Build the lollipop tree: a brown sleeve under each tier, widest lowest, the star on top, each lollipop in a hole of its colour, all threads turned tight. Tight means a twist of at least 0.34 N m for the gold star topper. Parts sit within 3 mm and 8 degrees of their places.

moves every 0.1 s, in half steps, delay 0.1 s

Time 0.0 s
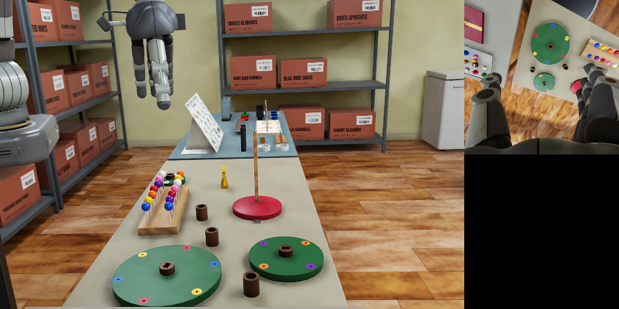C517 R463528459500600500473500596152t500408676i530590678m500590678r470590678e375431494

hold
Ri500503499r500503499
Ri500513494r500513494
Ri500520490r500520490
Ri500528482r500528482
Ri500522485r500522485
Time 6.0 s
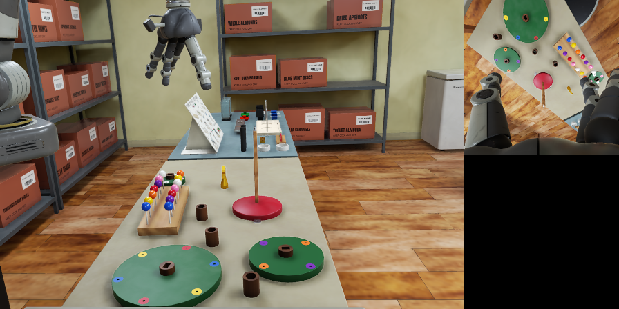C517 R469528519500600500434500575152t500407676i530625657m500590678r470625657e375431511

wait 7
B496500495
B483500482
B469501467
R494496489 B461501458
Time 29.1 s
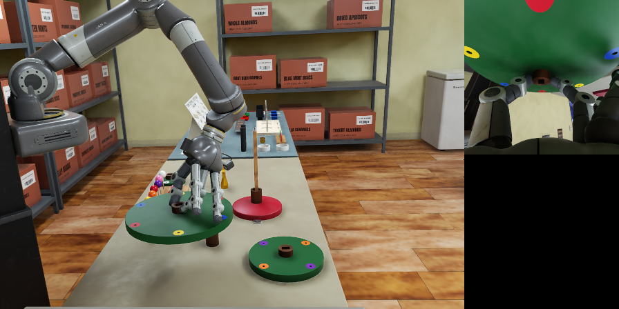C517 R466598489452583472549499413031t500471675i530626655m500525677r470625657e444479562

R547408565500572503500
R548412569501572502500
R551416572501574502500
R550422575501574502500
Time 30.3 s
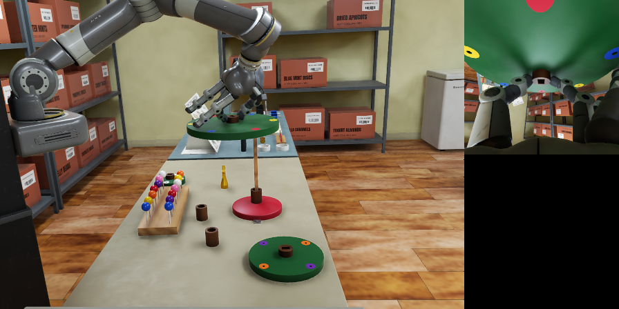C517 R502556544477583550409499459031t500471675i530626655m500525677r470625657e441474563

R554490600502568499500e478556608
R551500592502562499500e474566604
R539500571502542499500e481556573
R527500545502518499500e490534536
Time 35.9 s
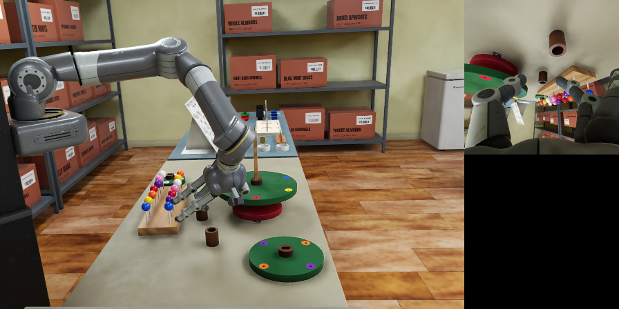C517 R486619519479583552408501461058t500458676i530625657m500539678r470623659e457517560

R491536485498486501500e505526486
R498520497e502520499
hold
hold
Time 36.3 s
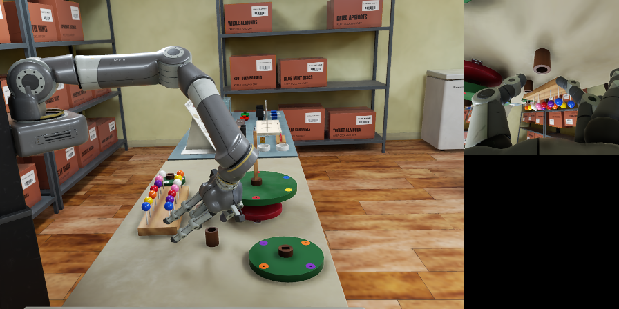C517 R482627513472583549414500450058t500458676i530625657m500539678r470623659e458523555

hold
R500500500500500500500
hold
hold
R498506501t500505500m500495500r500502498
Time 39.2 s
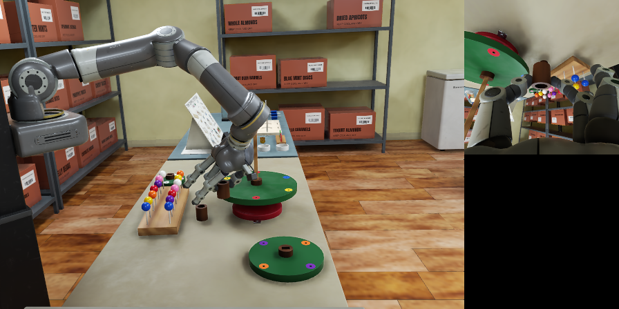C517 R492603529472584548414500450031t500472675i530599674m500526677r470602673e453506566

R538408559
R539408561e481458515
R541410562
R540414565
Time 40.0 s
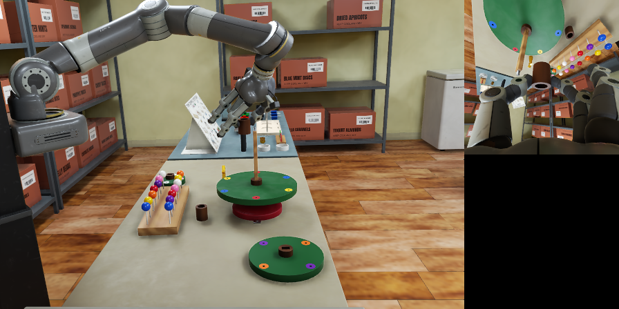C517 R510563557472583547414500449031t500472675i530595676m500526677r470597676e445487572

R531476550
R520492530
R509500515
hold
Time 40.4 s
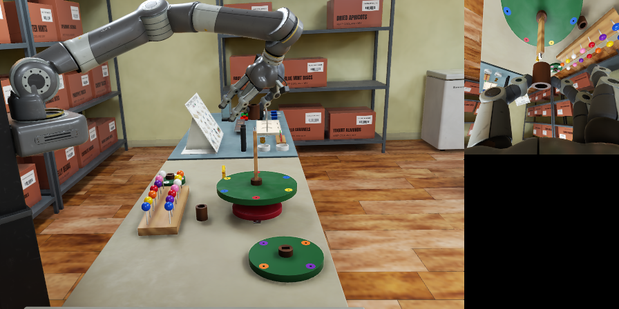C517 R517556569472583547414499449031t500472675i530595676m500526677r470597676e445489572

R500500500
hold
hold
hold
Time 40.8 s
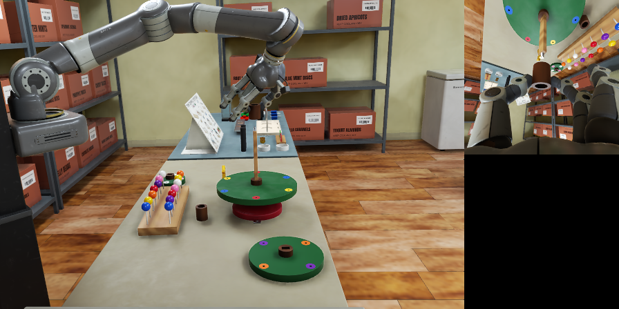C517 R518556569472583548414500450031t500472675i530595676m500526677r470597676e446489572

hold
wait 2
R499512498
R497526500
R498532501
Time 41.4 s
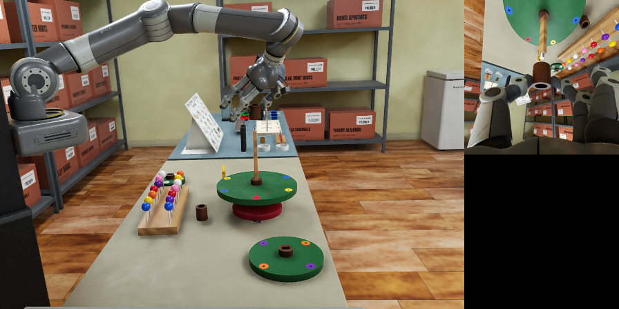C517 R518557569472583548414500450031t500472675i530595676m500526677r470597676e446489572

R500532500e506526511
R500530500e506526511
R500530500e505518506
R500528500
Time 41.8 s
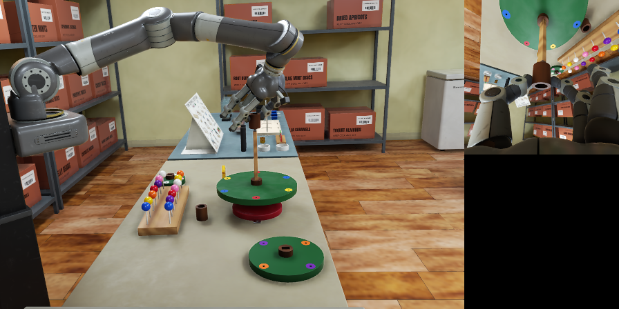C517 R517565569472583548414500449031t500472675i530595676m500526677r470597676e447494574

R499532498
R500550500
R500570500
R500584500
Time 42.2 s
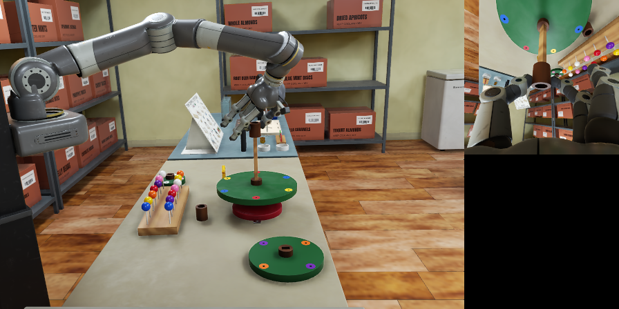C517 R517573569472583548414500449031t500472675i530595676m500526677r470597676e448499575

R499590498
R499594498e509568508
R500590500
R500578500
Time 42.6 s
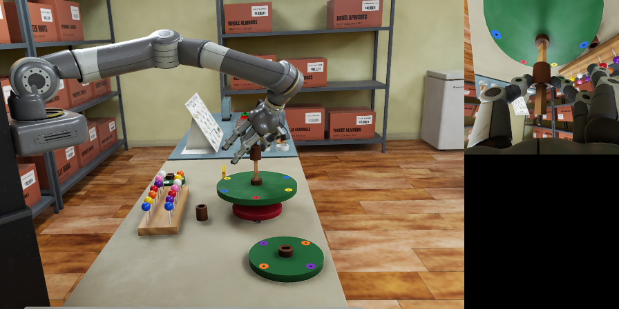C517 R517593569471583548414500449031t500472675i530595676m500526677r470597676e450512576

R500560500
R499538498
R498520501
hold
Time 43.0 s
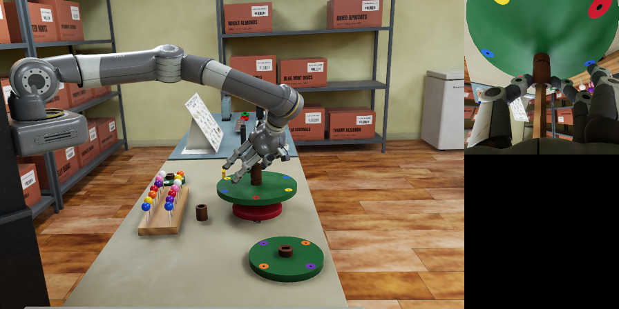C517 R517607569472583548414500449031t500472675i530595676m500526677r470597676e451521576

hold
R500500500
hold
hold
R500500500498500501500t500507498m500489497
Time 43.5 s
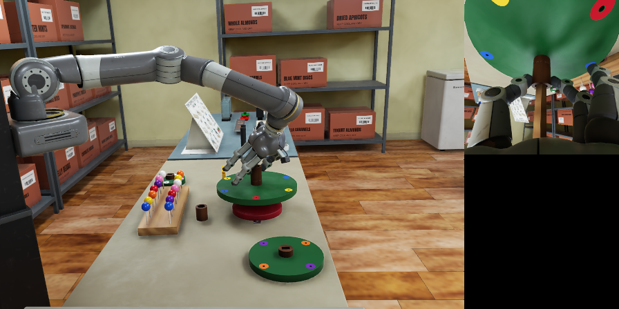C517 R517608570472583548414500450031t500472675i530595676m500526677r470597676e451522576

Rt500501500m500499500
Rt500498500m500501500
Rt500497500m500502500
Rt500496500m500503500
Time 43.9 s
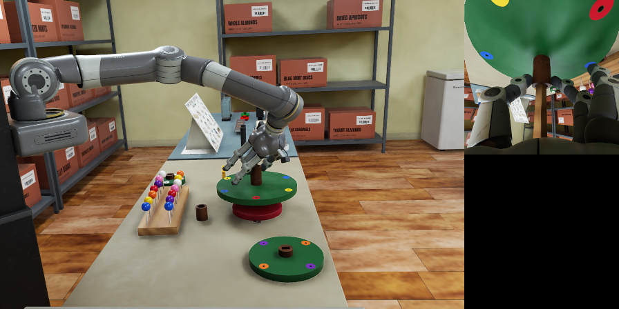C517 R517608569471583547414499450034t500470676i530595676m500528678r470597676e451522576

R500500497t500492500i500509496m500508500r500508496
R503498488t500490500i500517491m500511500r500515491
R506494472i500517491r500520487
R504492446500492500500i500516489r500517488
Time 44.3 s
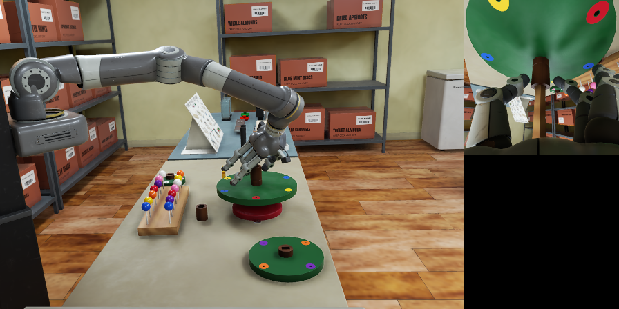C517 R518608567471583547414499450050t500462676i530606671m500536678r470606671e452522575

R500494424499480498500i500514490r500513490
R495496415498460497500i500511491r500509493
R494498416496440495500i500508494
R495500418495434494500r500503497
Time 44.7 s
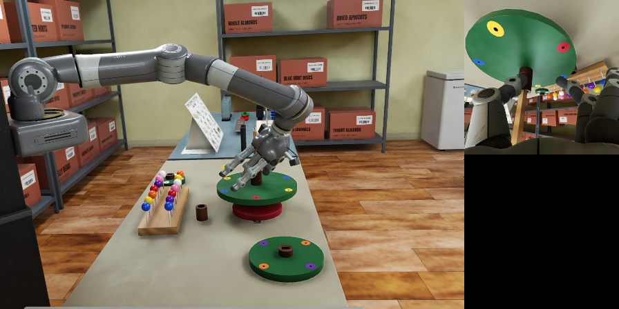C517 R517607551463584539428500431057t500459676i530622660m500539678r470622659e456521564

R496504417495434494500i500502498e513512457
R499506417495432494500r500501499e507512469
R500508419497432492500e507510482
R505510418498434494500e500506487
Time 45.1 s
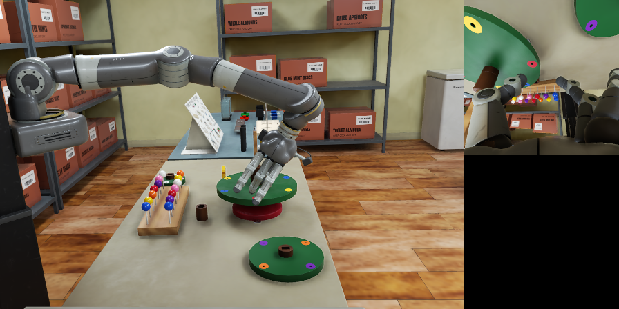C517 R517608531453587514472500404057t500459676i530624657m500539678r470624657e459522554

R508514418498434494500
R513516419498434491500
R518520423501434492500
R525522425501434492500
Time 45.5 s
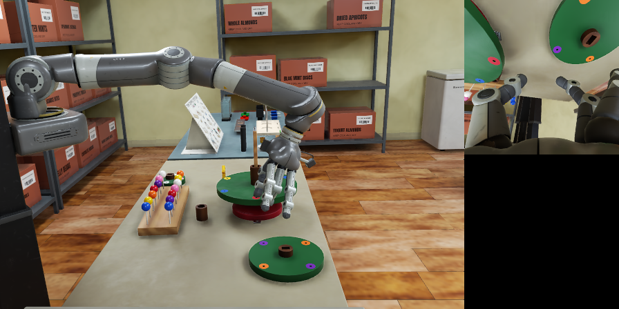C517 R519611513457590490523501403057t500459676i530624657m500539678r470625657e459523552

R530528424501432492500
R533534432504432492500
R535540437504434492500
R532546450504440492500
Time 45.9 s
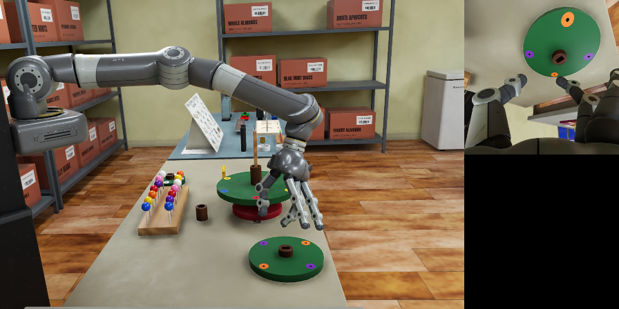C517 R526618496471592474569501427057t500459676i530624657m500539678r470625657e459523550

R527548464505448494500e498508501
R518540481504462495500
R508528494502476496500
R501514502
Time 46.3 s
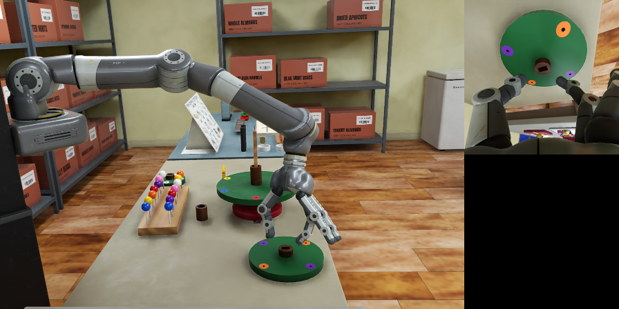C517 R531627489484594469590501456057t500459676i530624657m500539678r470625657e460525548

R498504501499498498500
hold
R500500500
hold
hold
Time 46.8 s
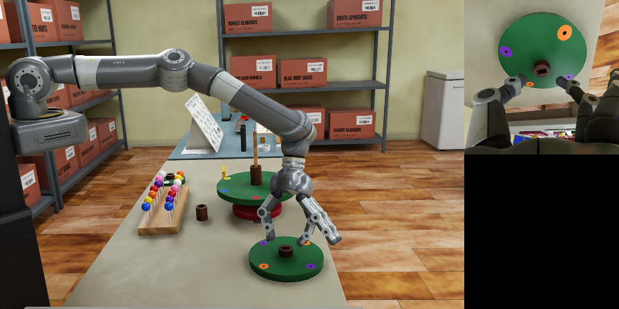C517 R532628489486594469591500458057t500459676i530624657m500539678r470625657e459524549

hold
R500514500t500505500m500495500
R500528500
R500534500502500499500m500495500
R500530500t500505500m500495500
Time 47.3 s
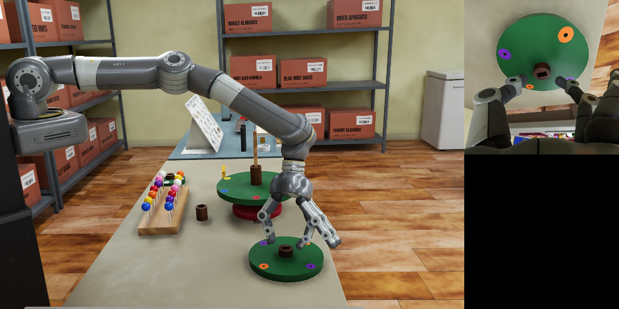C517 R532631489485594469591500458052t500461676i530624657m500536678r470625657e460527549

R500516500t500505500m500495500
Rm500495500
Rt500505500m500495500
Rt500504500m500495500
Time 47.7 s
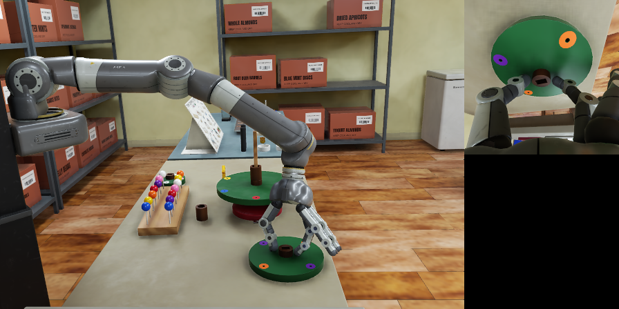C517 R532635489486594469591500458041t500466676i530624657m500531678r470625657e460529547

Rt500504500m500495500
Rt500504500m500499500
Rt500510497i500497503m500483494r500497503
Rt500522492i500493506m500466485r500493506
Rt500531486i500493506m500453475r500493506
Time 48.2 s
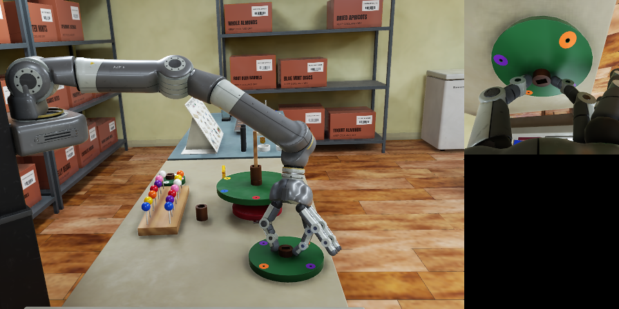C517 R532635489486594469591500458034t500470676i530624657m500527678r470624657e460529548

Rt500530487i500492506m500455476r500492506
Rt500531487i500507494m500454476r500507494
hold
Rt500530487
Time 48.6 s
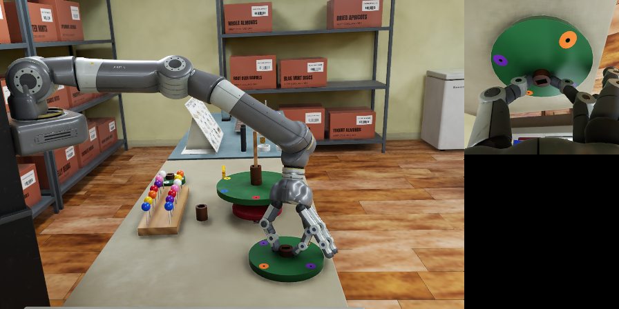C517 R532635489486594469591500458031t500472675i530617663m500526677r470618663e460529547

hold
hold
hold
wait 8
R500482503
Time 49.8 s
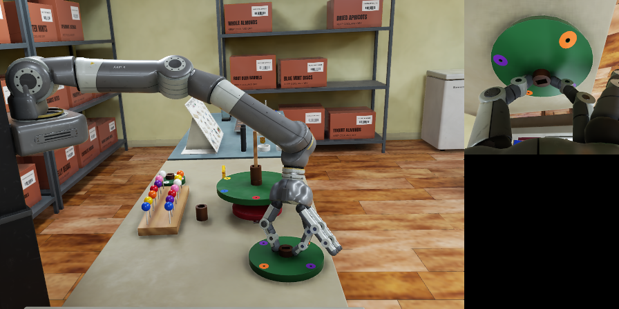C517 R532635489486594469591500458031t500472675i530626656m500526677r470626656e460529548

R499462506
R497432515500488500500
R492404526500472500500
R491388540500460500500
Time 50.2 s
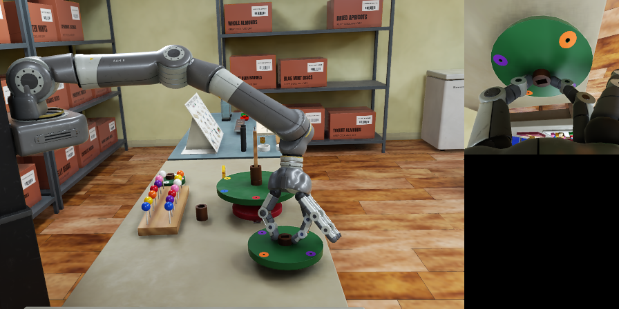C517 R531625491488594469594500465031t500472675i530626656m500525677r470626656e459522551

R489384551498456501500e461390568
R488386560498454501500e452394565
R485390565498452501500
R484392568500452503500
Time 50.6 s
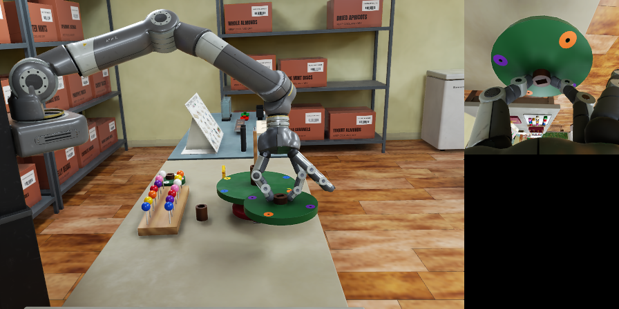C517 R529600503501594466600499499031t500472675i530626656m500525677r470626656e451497566

R483396573500454503500
R483402576498454501500
R484406581498454501500
R484408583501454502500
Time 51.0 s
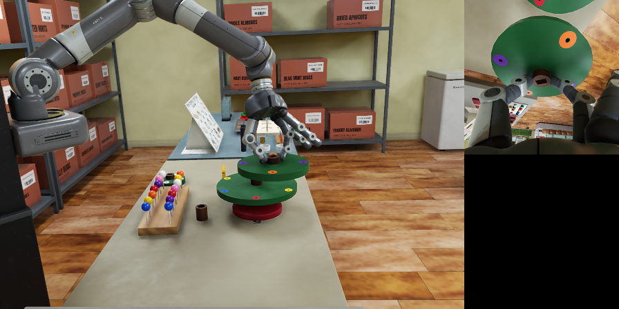C517 R526578520513594468593500536031t500472675i530626656m500525677r470626656e436474574

R483412586501454502500e428430508
R480418592498454501500
R480426599498454501500
R481436606501452502500
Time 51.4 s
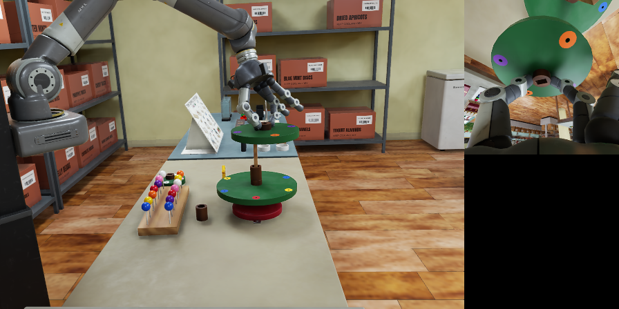C517 R522560540523594474574500567031t500472675i530626656m500525677r470626656e419457576

R481452606501454502500
R482480605500458500500
R483504596500462500500
R487516568500478500500
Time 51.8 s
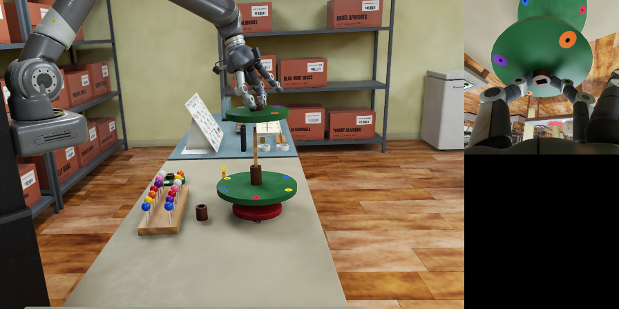C517 R517552563530594484547500588031t500472675i530626656m500525677r470626656e407448574

R493516536
R497510515501500502500
hold
hold
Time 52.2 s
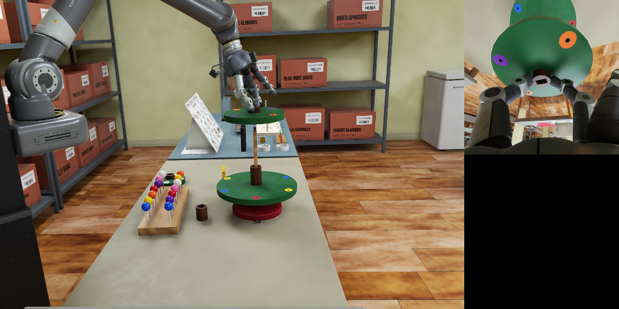C517 R516555571531594486541500591031t500472675i530626656m500525677r470626656e405448576

hold
hold
hold
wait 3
R502512499
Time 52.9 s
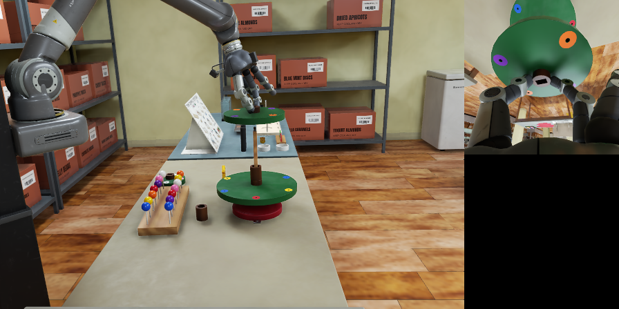C517 R516555571531594486541500591031t500472675i530626656m500525677r470626656e405448576

R500524497502500499500
R499532498
R500530500e508512514
R498528501
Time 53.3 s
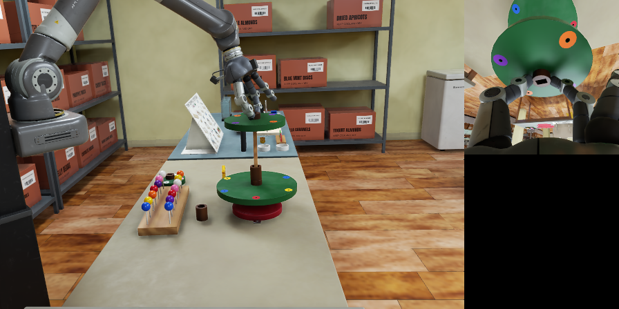C517 R516562571531594487541499591031t500472675i530626656m500525677r470626656e407450577

R498524501
R499524498
R499528498
R498548501
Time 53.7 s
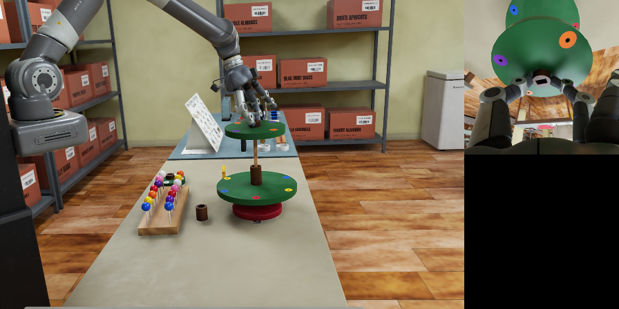C517 R516568571531594487541499591031t500472675i530626656m500525677r470626656e409452579

R500566500
R502580499
R500586500
R497574500
